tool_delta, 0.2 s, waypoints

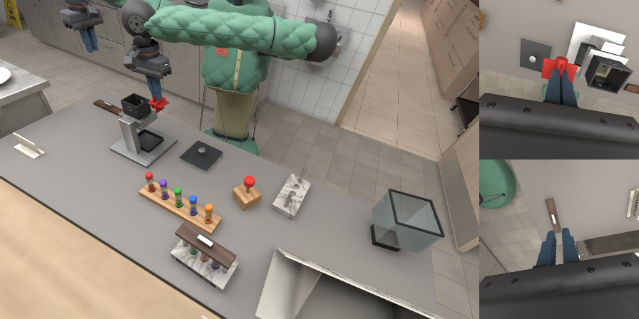R -479 386 885, 0 100 0, -45 0 -89, 12. L -208 419 669, 9 100 -4, -89 10 45, 2. Base. Camera 687, 8 70 71, 99 -12 0

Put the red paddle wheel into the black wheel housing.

R500500500500500500500 L496590477494500500498 B499500500
